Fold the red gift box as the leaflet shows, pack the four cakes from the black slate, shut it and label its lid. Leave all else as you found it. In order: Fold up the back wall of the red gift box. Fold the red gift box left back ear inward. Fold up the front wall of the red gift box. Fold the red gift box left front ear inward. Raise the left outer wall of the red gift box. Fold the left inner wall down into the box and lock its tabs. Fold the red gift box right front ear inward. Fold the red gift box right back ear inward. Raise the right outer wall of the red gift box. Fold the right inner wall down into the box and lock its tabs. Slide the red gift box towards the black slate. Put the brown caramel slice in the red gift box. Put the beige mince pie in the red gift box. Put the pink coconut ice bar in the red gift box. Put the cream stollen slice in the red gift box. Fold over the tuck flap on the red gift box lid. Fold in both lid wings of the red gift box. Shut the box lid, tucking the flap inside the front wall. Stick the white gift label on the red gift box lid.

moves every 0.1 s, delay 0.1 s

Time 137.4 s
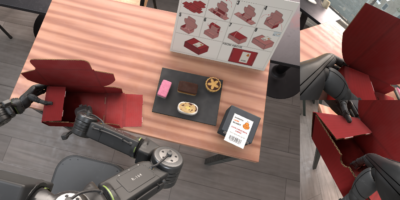C573 R432747304497598483462515591081t514493603i518588605m504589605r490590603l476587586e510690257 L400735330597522504510475404081t513507603i517416606m504411605r490410602l476412586e306703258

Rm499507500 Li500502500
Lt496498500i500500499
Rt499500501m499508500 Li500499499
Rt499500500 Li501498499
Rm499508499 Li501497499
Rt500501500m499508499 Li501497499
Li500497499
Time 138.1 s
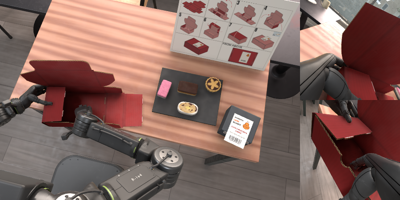C573 R432747303496598483462515591081t513493603i518588605m504589606r490590603l476587586e510690257 L400735329597522504510475404081t513507603i518415605m504411605r490410602l476412586e306703258

Rm499508499 Li500497499
Li500497499
Rm499508499 Lt495499500i500497499
hold
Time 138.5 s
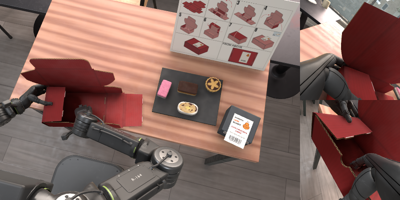C573 R432747303497598483462515591081t513493603i518588605m503590605r490590603l476587586e510690257 L401735329597522504510475404081t513507603i518411604m504411605r490410602l476412586e306703258

hold
Rt500498501
hold
Rt500497500 Li500502500
